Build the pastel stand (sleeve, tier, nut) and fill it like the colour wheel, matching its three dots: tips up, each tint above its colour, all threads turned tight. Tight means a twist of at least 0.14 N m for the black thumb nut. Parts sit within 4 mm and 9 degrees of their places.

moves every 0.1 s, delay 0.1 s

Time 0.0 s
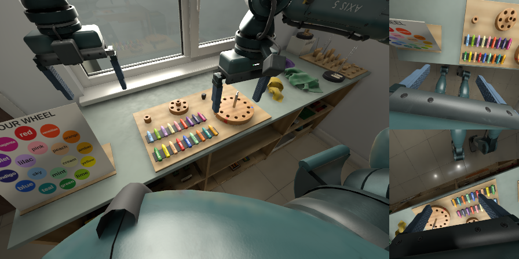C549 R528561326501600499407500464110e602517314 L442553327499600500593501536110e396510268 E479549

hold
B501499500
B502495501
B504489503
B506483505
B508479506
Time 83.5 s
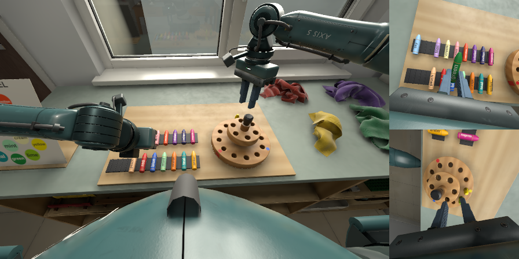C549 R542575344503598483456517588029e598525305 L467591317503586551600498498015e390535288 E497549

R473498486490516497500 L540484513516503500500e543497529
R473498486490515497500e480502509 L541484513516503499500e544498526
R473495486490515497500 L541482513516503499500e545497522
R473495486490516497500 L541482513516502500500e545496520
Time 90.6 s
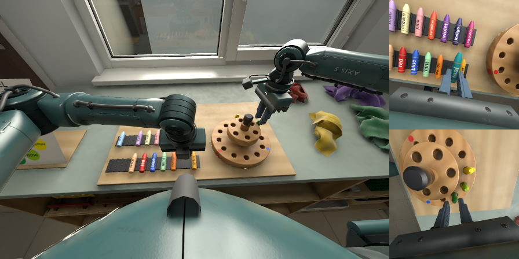C549 R559586342500600498482502598021e615530292 L496598314501595530600498502015e420547305 E497549

R488451497496502500508 L508482515519503500500
R478465493492504499500 L508481514520503500500
R467481490487507499500 L509481514520503499500
R456493488483509499500 L508481515519503499500e510484503
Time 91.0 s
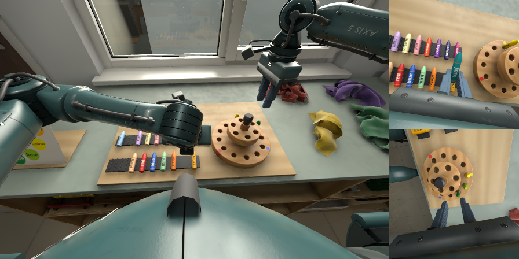C549 R550570340500599487488513598029e607523299 L499589320504583556600498497015e423542307 E497549

R450501486482509500500 L508481514519503500500e511486503
R447504485483509500500 L508480513519503500500e510487503
R447504485483509500500 L509480512519503499500
R448503487484509499500 L510481512519503499500
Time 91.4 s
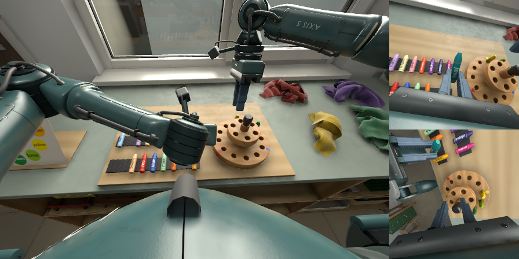C549 R530571334498594465500535594029e594523307 L502582325506566575600499493015e427538308 E497549

R452501489486508500500 L511482510517502500500
R465501494491505500500 L512489506511501500500
R480501499 L513495502
R489500501 L511499500
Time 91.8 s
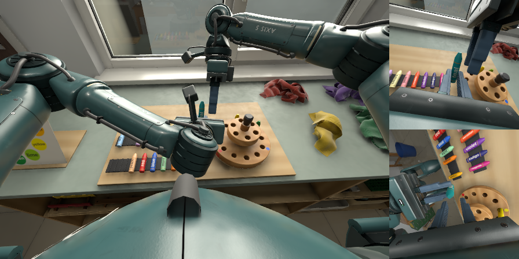C549 R513571330495586450509551586029e578526314 L507576329509550586599500490015e433535309 E497549

R492500501 L508500499
R495500500 L505500499
R498500500 L502500500
hold
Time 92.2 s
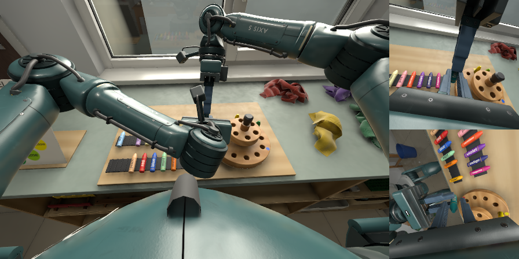C549 R510571331495586450509550586029e574526315 L510576328509550586599500490015e436536310 E497549

hold
R500500501500500500481
R500499501
hold
hold
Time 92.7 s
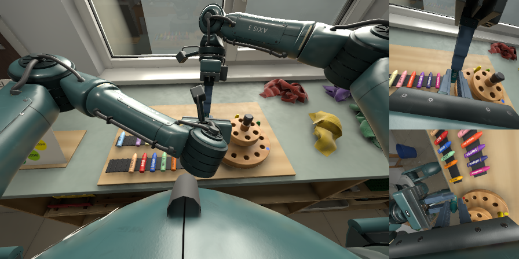C549 R510571331495586450509550586015e574526315 L510576329509550586599500490015e436536310 E497549

hold
R501500500500500500494 L500500499500500500510
R500500500500500500504 L500500499500500500507
R500500500
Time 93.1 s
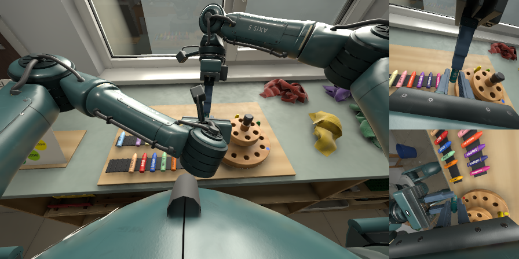C549 R510571331495586450509550586014e574526315 L510576328509550586599500490024e436536310 E497549

hold
R500499502 L500498497
R501499505 L499495492
R512495505503501500500 L492498488496500500500e495497499
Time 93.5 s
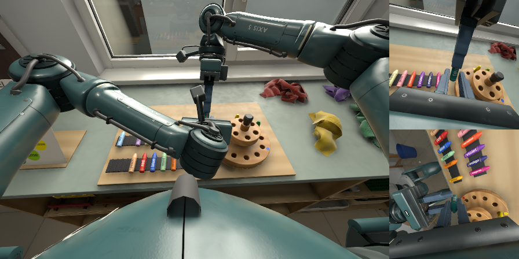C549 R510571332495586450509550586015e574526315 L510575327509550586599500490022e437535310 E497549

R531489503509504498500 L482508488488499500500e482502497
R545484501513506497500 L474515489483497501500
R549483500514506497500 L471517489481497501500
R550486500514506497500e546485474 L471517488481497500500
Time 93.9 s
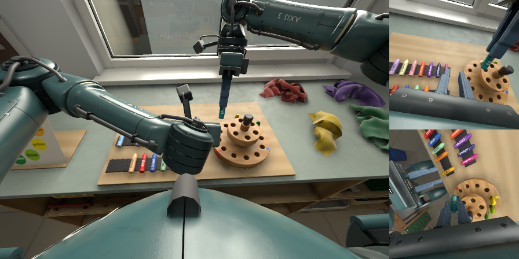C549 R527565333494594466517535592015e591521308 L500580322506568573600499493022e426538308 E497549

R551489500514506496500 L472517488481497500500
R551493500514506496500 L472517488481497501500e469505489
R552497500514506496500 L471516488481497501500
R549504500513506496500 L471515488481497501500
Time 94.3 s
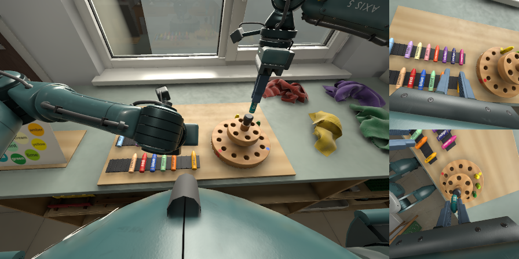C549 R549562333497599487527514595015e610518295 L488587316503585552600498498022e412541303 E497549

R543512501512505497500 L472516487481497501500
R531523501509504497500 L472515488482497500500
R516534500 L472515488482497500500
R505540500 L473516488481497501500
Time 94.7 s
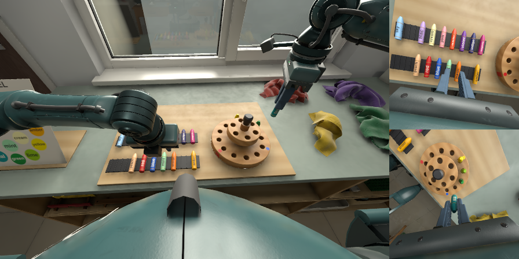C549 R562569333500600500532500595015e619522286 L477593312502595530600498502022e402543297 E497549

R501543501500500500500e503512499 L476518488481497501500
R500538500e501508500 L482519491484498501500
R499529500e501507500 L489521494488498500500
R499518500e501507500 L495517497492499500500e498505497
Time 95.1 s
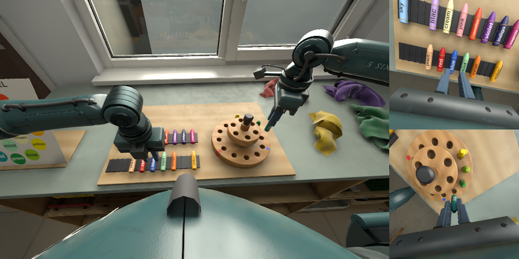C549 R563587333500600500532500595015e621528285 L468602307500600503600500506022e394548290 E497549

hold
R500501500 L500501500
hold
hold
hold
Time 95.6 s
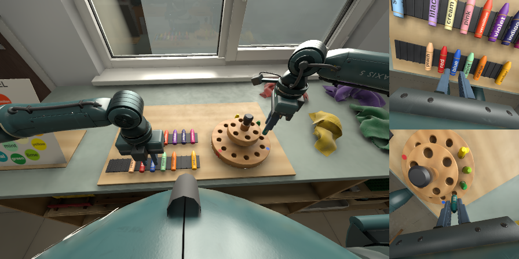C549 R563589333500600500532500595015e621529286 L467604306500600500600500506022e393548290 E497549

R500508500 L500508500
R499515501 L499516501500499500500
R498516501 L499518500
R499513500 L500514500
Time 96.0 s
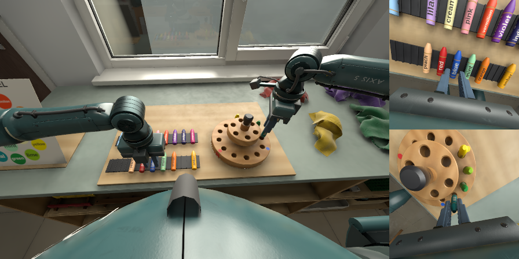C549 R562594333500600500532500595015e620531286 L467609306500600500600500507022e393551289 E497549

R500512500 L500508500
R500512500 L500504500500500500489
R500512500
R500512500
